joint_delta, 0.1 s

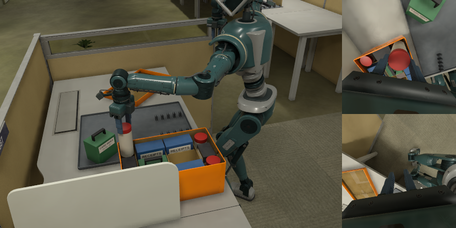R joints 129 76 -106 140 -67 97 -26, 274 -267 319, 1 0 -100, -100 0 -1, 26. L joints 92 98 -83 72 -92 96 -21, 298 685 261, 5 0 -100, 8 -100 0, 54. Torso joints 399. Base. Camera -362 1485 949, 41 -74 -53, -89 -46 -4

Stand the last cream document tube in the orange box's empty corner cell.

L480505476505516459500495 B500500500
